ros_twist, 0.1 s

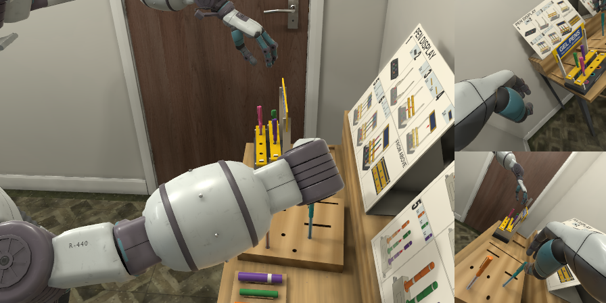R 849 -206 184, 15 31 -94, 18 93 33, 20, tips 20 42 153, 30 82 154, 6 82 154. L 750 440 194, 12 -4 -99, -92 36 -13, 32, tips 23 -65 146, 30 -117 155, 6 -118 155. Base. Camera 724 -938 769, -5 83 -56, 100 2 -6

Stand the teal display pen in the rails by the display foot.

right_twist: {linear: {x: 0.003, y: -0.002, z: -0.056}, angular: {x: 0.00, y: 0.00, z: 0.26}}
right_gripper: {position: 0.019}
right_thumb: {thumb_x: 0.000, thumb_y: 0.000, thumb_z: 0.000}
right_index: {index_x: 0.000, index_y: 0.000, index_z: 0.000}
right_middle: {middle_x: 0.000, middle_y: 0.000, middle_z: 0.000}
left_twist: {linear: {x: 0.000, y: 0.000, z: 0.000}, angular: {x: 0.00, y: 0.00, z: 0.00}}
left_gripper: {position: 0.032}
left_thumb: {thumb_x: 0.000, thumb_y: 0.000, thumb_z: 0.000}
left_index: {index_x: 0.000, index_y: 0.000, index_z: 0.000}
left_middle: {middle_x: 0.000, middle_y: 0.000, middle_z: 0.000}
cmd_vel: {linear: {x: 0.000, y: 0.000}, angular: {z: 0.00}}
